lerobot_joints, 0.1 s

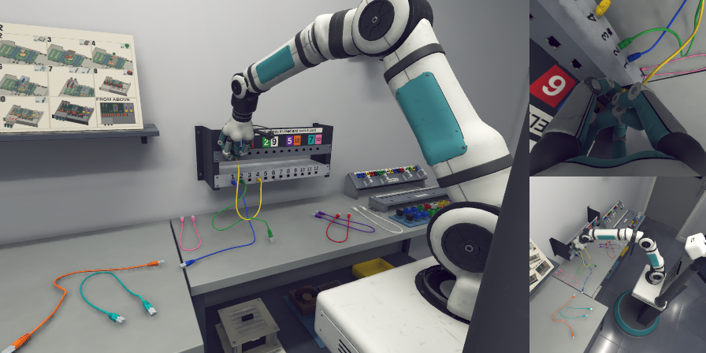R joints -16 24 83 -11 46 -68, 734 155 1119, 47 -1 -88, 1 100 -1, 7, tips 0 -6 141, -14 4 115, 5 11 137, -7 15 140, 20 7 90. Torso joints 654. Base. Camera -142 447 1308, 87 -40 -27, -41 -91 2
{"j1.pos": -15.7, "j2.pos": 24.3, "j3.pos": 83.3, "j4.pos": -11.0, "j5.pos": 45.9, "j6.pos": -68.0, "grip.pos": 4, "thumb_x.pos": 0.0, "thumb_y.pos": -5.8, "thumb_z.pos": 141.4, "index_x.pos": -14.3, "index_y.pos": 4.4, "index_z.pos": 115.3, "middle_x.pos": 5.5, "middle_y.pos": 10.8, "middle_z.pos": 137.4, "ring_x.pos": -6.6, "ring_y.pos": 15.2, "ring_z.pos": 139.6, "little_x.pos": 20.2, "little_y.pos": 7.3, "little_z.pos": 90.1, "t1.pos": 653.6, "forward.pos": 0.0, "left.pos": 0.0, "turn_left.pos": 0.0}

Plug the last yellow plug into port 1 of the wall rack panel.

{"j1.pos": -16.0, "j2.pos": 22.9, "j3.pos": 86.4, "j4.pos": -13.3, "j5.pos": 40.6, "j6.pos": -66.2, "grip.pos": 0, "thumb_x.pos": 0.0, "thumb_y.pos": 17.7, "thumb_z.pos": 118.7, "index_x.pos": -19.1, "index_y.pos": 6.2, "index_z.pos": 107.0, "middle_x.pos": 0.3, "middle_y.pos": -0.8, "middle_z.pos": 129.9, "ring_x.pos": -5.5, "ring_y.pos": 0.2, "ring_z.pos": 131.6, "little_x.pos": 19.6, "little_y.pos": 6.4, "little_z.pos": 93.2, "t1.pos": 653.6, "forward.pos": 0.0, "left.pos": 0.0, "turn_left.pos": 0.0}
